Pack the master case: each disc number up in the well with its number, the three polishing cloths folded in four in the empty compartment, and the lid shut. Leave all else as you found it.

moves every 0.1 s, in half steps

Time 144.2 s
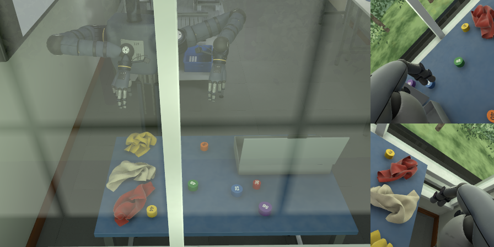C537 R431739610500600500480500402091t515493624i523598625m506601625r490540566l479539560e355682638 L530733611500600500520500598079t515501624i523409626m506405625r490460566l478461559e565681709

R538546516500486500500t500509502i500497501m500496501r500500498l500500499 L493552504500488500500t501481501i500507501m500509500r500500498l501499498
R547556517500484500500t500501500i501500500m501500500r500500499 L490562503500486500500t500496500i500502500m500502500r500500499l501500500
R551562518500484500500t500505501i500497500m500497500 L490568503500484500500t500484499i500510500m500509500r500500498l500500499
R552564520500482500500t500510501i500495501m500495500r500500497l501500497 L491570505500484500500t499507499i500499499m501500500r500500501l500500501
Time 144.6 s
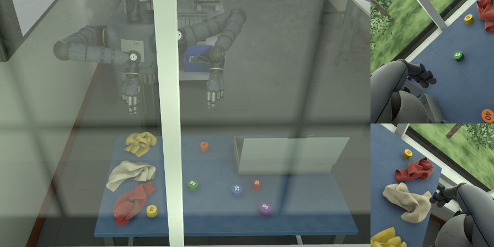C537 R440751613499600500491500400085t515498625i524597626m507599626r490540565l478539559e363688635 L528746612500600500510500599062t515489625i523413626m506411625r490460565l479461559e565679706

R552564520499482498500t500514501i499493501m500492500e542554485 L491570505498484501500l500500501
R552562520499482498500t500494499i500503500m500501500r500500501l500500501e538580487 L489570505498484501500m500498500
R552564520500482500500i500505499r500500502l500500502 L487568506499484498500i500498500
R552564520500482500500t500488498e535600498 L490568503499484498500
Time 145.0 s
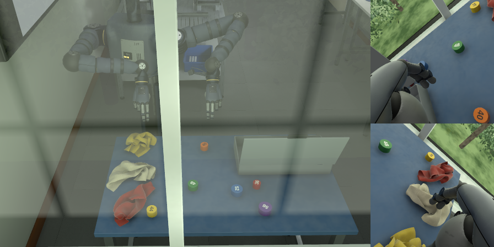C537 R450763617500600500503500400077t515503626i523595627m506595626r490540564l479539558e371701632 L526759613499600500500500600069t515495624i523411625m506411625r490460566l479461559e567684700

R552562520499482498500r500500501l500500501e528612504 L490570503500484500500
R550564520499484498500e529608512 L491570505500482500500
R550564520500482500500e532594517 L491568505499482498500
R553564522500482500500e534592523 L489570505500484500500
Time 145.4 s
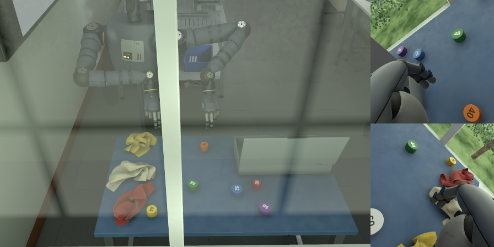C537 R463778622499600501518501402088t515495624i523598626m506598626r490540566l478539559e378724634 L524776613500600500485500599070t515496624i523411625m506411625r490460566l479461559e570691691

R552564520499482498500e534586529 L489570505500484500500
R552564520499482498500e531582534 L491570505500484500500
R548558519499484498500e529572535 L491564505499486498500
R540550515498488499500e526560532 L491554505499488498500
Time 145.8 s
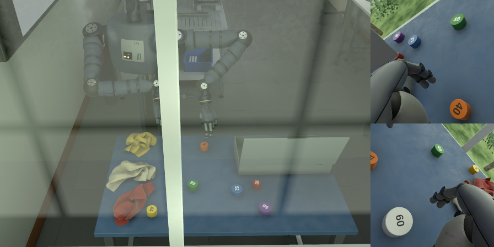C537 R474792626500600501531501405088t515495624i523598626m506598626r490540566l478539559e385741641 L522791614500600500475500597070t515496624i523411625m506411625r490460566l479461559e570699680

R529538512498490501500e521546527 L495540504500490500500
R522528510500492500500e513532521 L496530501500492500500
R512514507e508518512 L496518501
R505506503499498498500e502508506 L498506501500498500500
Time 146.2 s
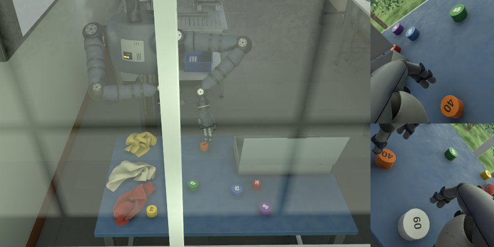C537 R479798628500600500536500407088t515495624i523598626m506598626r490540566l478539559e389748646 L521798615500600500469500595070t515496624i523411625m506411625r490460566l479461559e569703674

hold
hold
Rt500501500 L498502501t500499500m500501500
R501506498t500505500i500496500m500496500e502508506 L500508500t500495500i500505500m500505500
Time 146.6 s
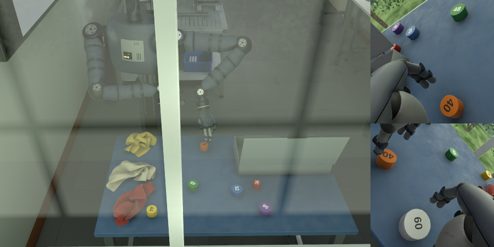C537 R479798628500600500536500407088t515495624i523598626m506598626r490540566l478539559e389749646 L521798615500600500468500595070t515496624i523411625m506411625r490460566l479461559e569703673

R502516493t500505500e503518511 L499518498
R505528488t500505500m500495500e504528520 L499528496t500495500m500505500
R507534488t500503501m500499500e506532525 L501534496m500502500
R505534490t500511501i500496501m500495500r500501498l501500499 L501534496t501487499i500506500m500507499r500500498l500500499
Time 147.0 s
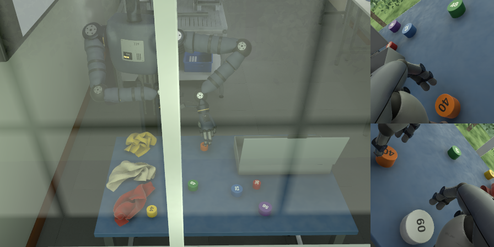C537 R480803626500600500536500407077t515501625i523594626m506593626r490540566l478539559e389754650 L521804614500600500469500595059t515490624i523415625m506417625r490460566l479461559e568705670

R504532493t500503500i500501500m500499500r500501500l501500500 L501532498t500497500i500502500m500502500r499500500l501500500
R501530496t500508500i500497500m500496500r500500499l501500499 L499528498t501488499i500507500m500506499r500500498l500500498
R499526498t500494499i500500499m500501500r500500501l500500501e503498497 L498524499t500505500i500499500m500497500r500500501l500500501
R499520498e503494495 L498518501
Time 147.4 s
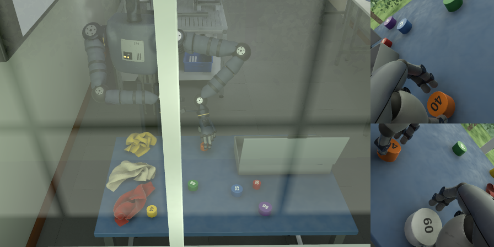C537 R481810625500600500536500407068t515508625i523591626m506590626r490540565l479539559e390755651 L521810614500600500469500595045t515481624i523421626m506422625r490460565l479461558e567709666

R500512500r500500501 L501512502
R498506501 L501506502
L500502500
R500500500
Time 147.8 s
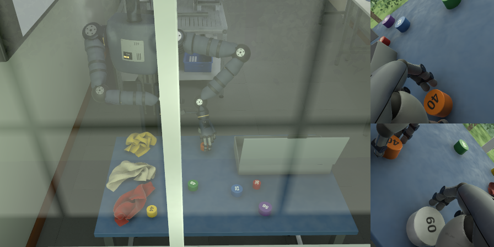C537 R481812625500600500536500407075t515502624i523592625m506592626r490540566l479539560e390755651 L521812614500600500469500595055t515488624i523418626m506418625r490460566l479461560e567709665

hold
Rt500505500i500496500m500496500 Lt500495500i500504500m500504500
Rt500513500i500488500m500488500 Lt500487500i500512500m500512500
Rt500513500i500488500m500488500 Li500512500
Rt500501500i500498500m500496500 Lt500490500i500511500m500511500
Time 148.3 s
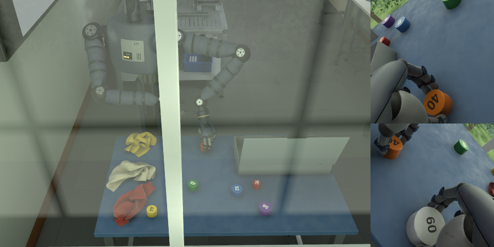C537 R481812625500600500536500407056t515511624i523582625m506582626r490540566l479539560e390755651 L521812614500600500469500595036t515479624i524427626m506427625r490460566l479461560e567709665

Rt500505500i500498500m500499499r500500499l500500499 Lt500496499i500502499m500501499r500500499l500500499
Rt501514499i500494500m500495499r500500497l500500497 Lt501488497i499505498m500503498r500500497l500500497
Rt501523497i499489499m500490498l501500497 Lt502479494i499508497m500506497l501500497
Rr500500497 Lt502481495i499509498m500508498r500500497
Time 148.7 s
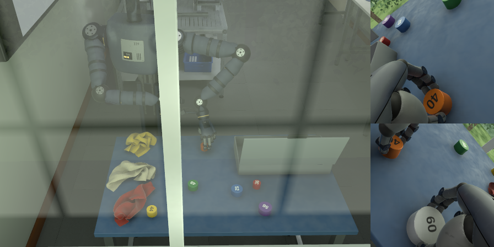C537 R481812625500600500536500407053t515513624i524582626m506582625r490540564l478539558e390755651 L521812614500600500469500595034t515477624i524428625m506428624r490460564l478461558e567709665

Rt501522496i499487498m500488497r500500497l501501497 Lt502481496i499512498m500510498r500500497l501499497
hold
Rr500500497 Lt501481495r500500497
Ri499488499m500489498r500500497l500500498 Lr500500497l500500498
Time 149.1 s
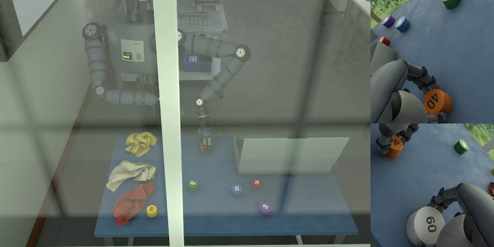C537 R481812625500600500536500407052t515514624i524581625m506581625r490540560l479540555e390755651 L521812614500600500469500595033t515477624i524429625m506429625r490460561l479460555e567709665

hold
Rt502522496r500501497l500500498 Lt502480495r500499497l500499498
R498492501 L500494500
R498482501 L500486500
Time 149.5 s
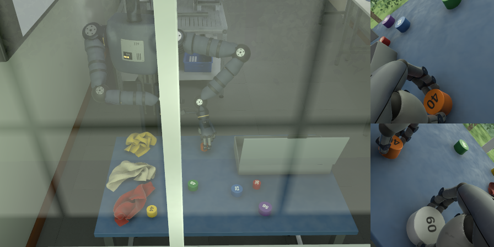C537 R481812625500600500536500407052t515514624i524581625m507581625r490541557l479540552e390755651 L521812614500600500469500595033t515477624i524429625m506429625r490459558l479459552e567709665

R498472501r499501499l500501499e496500499 L498476501r499499499l500499499
R494464500e494504502 L498470499
R487456500500502500500e490496495 L497462497
R480448498500504500500r500502499l500501499e484488488 L496454493500502500500r500498499
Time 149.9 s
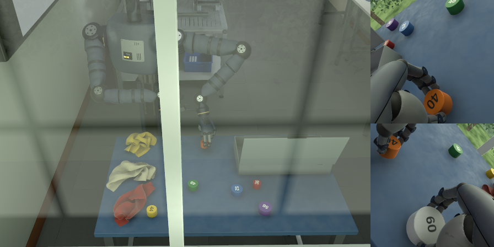C537 R480805625500600500536500407052t515514624i524581625m507581625r490542556l478541551e389754650 L521807613500600500468500595033t515477624i524429625m506429625r490458557l478458551e568706668

R470446497500506500500e477486486 L491450490500506500500
R459448496501508502500e468484485 L485450484500510500500
R446448493500512500500e460474479 L480450477500514500500
R437450492500514500500e452474481 L476448470500518500500
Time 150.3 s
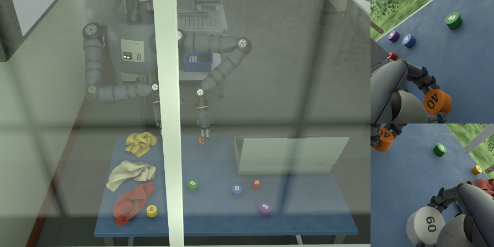C537 R471793624500600500530500405052t515514624i524581625m507581625r490543556l478542551e382750646 L518795610500600500475500597033t515477624i524429625m506429625r490457556l478458551e569703672

R430450490500516500500e450482488 L471446467500522500500
R428450490501518502500e447470485 L466444464500524500500
R426450491501518502500e443440471 L466444462500524500500
R428450490500516500500e442418465 L467446460500524500500
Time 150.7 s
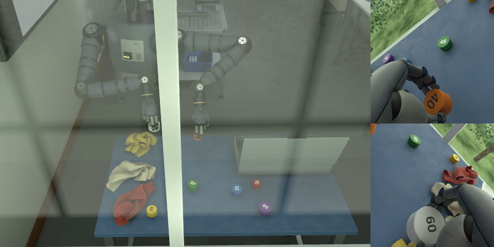C537 R456782622500600499518499402052t515514624i524581625m507581625r490543556l478542551e370742642 L512783602500600500492500600033t515477624i524429625m506429625r490457556l478458551e569703672

R437458492502514499500e449416469 L471454465500522500500
R448464493502512501500e461438482 L477462471500518500500
R461472495501510502500e471466494 L484472480498514501500
R472480498 L488478487498510501500
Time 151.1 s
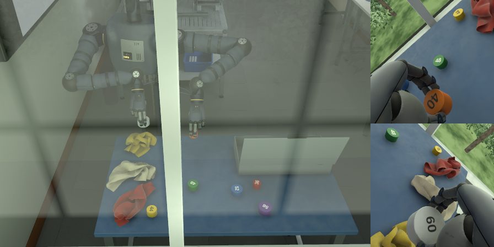C537 R444774620500600500509500400052t515514624i524581625m507581625r490543556l478542551e361730638 L506775595500600500506500600033t515477624i524429625m506429625r490457556l478458551e568703670

R485490498500504500500 L494488493
hold
L500500500
hold
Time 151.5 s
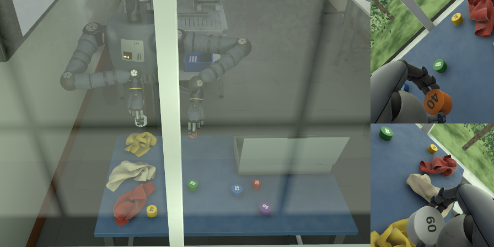C537 R442773620500600500507500400052t515514624i524581625m507581625r490543556l478542551e359729638 L506773594500600500508500600033t515477624i524429625m506429625r490457556l478458551e568703669

Lt503480495
B500500503
B500500509
B500500517
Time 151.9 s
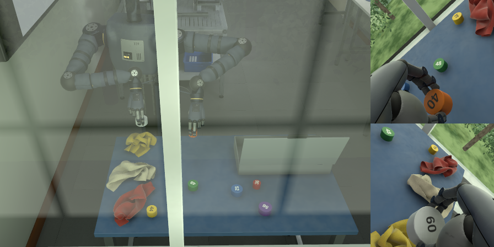C537 R443773620500600500508500400052t515514624i524581625m507581625r490543556l478542551e360729637 L507773595500600500507500600033t516477624i524429625m506429625r490457556l478458551e569703670

B500500525
R502498501 L502500501 B500500531
B500500537
L501498502 B500500543
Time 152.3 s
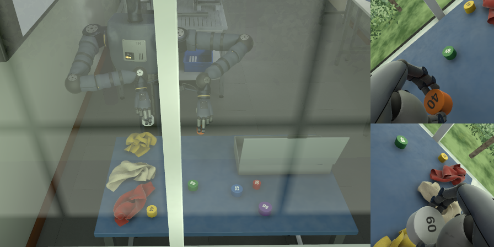C537 R452773621500600500517500401052t515514624i524581625m507581625r490543556l478542551e368729631 L518773602500600500498500600033t516477624i524429625m506429625r490457556l478458551e572703682

L501498502 B500500549
B500500554
R502498501 B500500559
L501500502 B500500565
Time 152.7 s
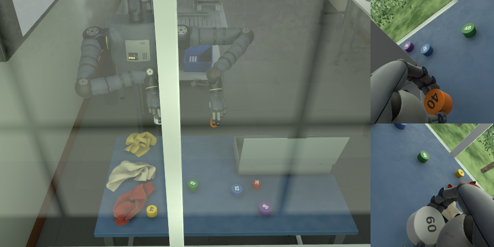C537 R465773624500600500530500405052t515514624i524581625m507581625r490543556l478542551e383729621 L533773614500600500485500599033t516477624i524429625m506429625r490457556l478458551e576703705

B500500569
R501500502500498500500 B500500573
B500500576
B500500579
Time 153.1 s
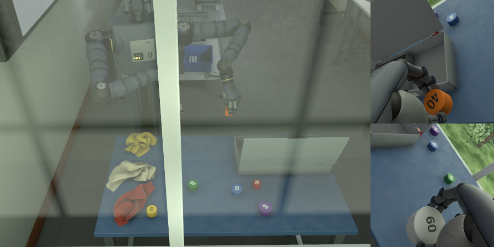C537 R487773633500600500553500415052t515514624i524581625m507581625r490543556l478542551e405729611 L555773640500600500461500592033t516477624i524429625m506429625r490457556l478458551e576703735

L501498502 B500500581
B500500583
B500500585
B500500586
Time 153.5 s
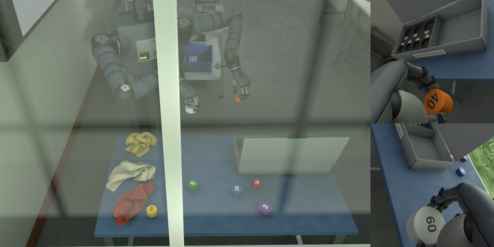C537 R507773648500600500572500430052t515514624i524581625m507581625r490543556l478542551e433729607 L571773672500600500440500580033t516477624i524429625m506429625r490457556l478458551e568703769

B500500586
B500500585
B500500584
B500500582
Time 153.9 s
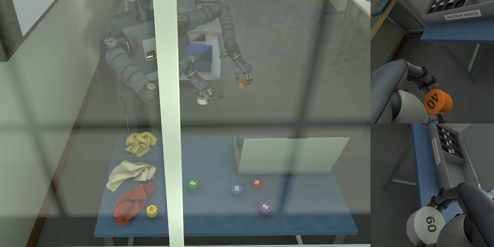C537 R522773668500600500587500451052t515514624i524581625m507581625r490543556l478542551e461729609 L578773707500600500422500562033t516477624i524429625m506429625r490457556l478458551e551703800

B500500580
B500500578
B500500575
B500500571
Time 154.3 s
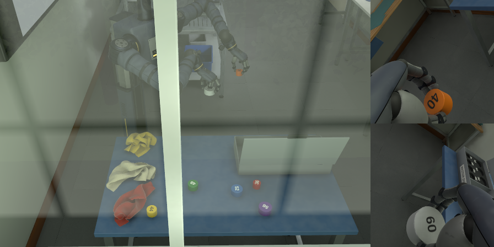C537 R532773690500600500596500473052t515514624i524581625m507581625r490543556l478542551e486729618 L577773740500600500409500542033t516477624i524429625m506429625r490457556l478458551e528703825

B500500566
B500500561
R499498498 B500500556
L499500496 B500500551
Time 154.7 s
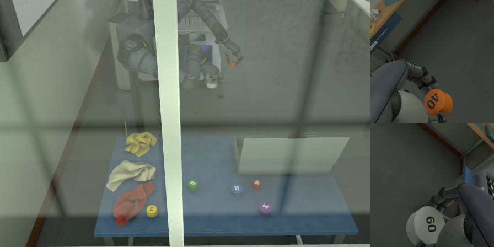C537 R535773708500600500600500491052t515514624i524581625m507581625r490543556l478542551e504729629 L571773766501600500403501524033t516477624i524429625m506429625r490457556l478458551e507703840

B500500545
Lt501480495m500509497 B500500539
B500500533
R499500496 B500500527
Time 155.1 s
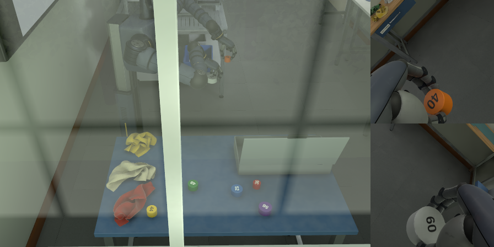C537 R536773719500600500600500502052t515514624i524581625m507581625r490543556l478542551e514729637 L565773780501600500401501514033t516477624i524429625m506429625r490457556l478458551e492703847

B500500520
R499498498500502500500 L501498498 B500500512
R499498498 B500500505
hold
